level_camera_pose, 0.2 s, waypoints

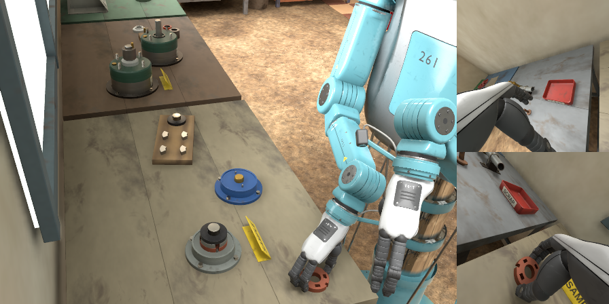R 203 745 618, 0 100 0, -81 0 -59, 54, tips 15 11 124, 21 80 125, 4 80 125. L 259 539 488, 0 100 0, 32 0 95, 96, tips 15 12 123, 21 -106 124, 4 -106 125. Base. Camera 760, 2 58 82, 100 -3 0
R551686404500600500419500441054t500500500i500500500m500500500 L565635372500600500532500595096t500500500i500500500m500500500 B500500500

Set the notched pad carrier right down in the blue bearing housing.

R551685404500600500419500441039t500509499i500494499m500496499
